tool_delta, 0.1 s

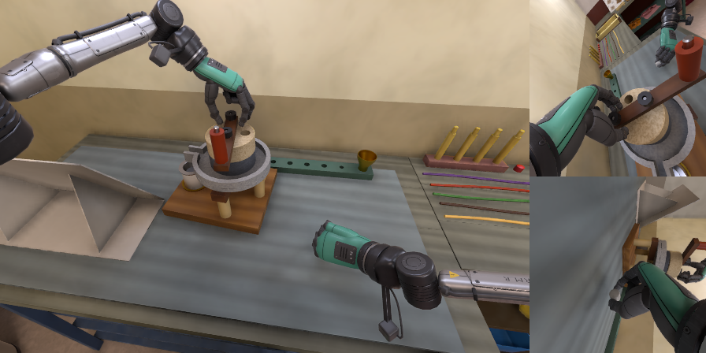R 145 492 308, 14 64 75, -98 0 18, 7, tips 15 30 124, 16 62 125, 6 44 67, -10 40 60, -21 40 54. L -85 287 505, 1 100 1, -100 1 1, 37, tips 15 -21 124, 24 -73 125, 6 -74 125, -10 -40 66, -21 -39 59. Base. Head 8 38. Camera 537, -1 68 73, 100 1 0

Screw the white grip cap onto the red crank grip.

R493501493500501500493t501513496i501488496m500500497r500501497l500501498 L500500500500500500501t500500500i500501500m500500500r500500499l500500500 E499500
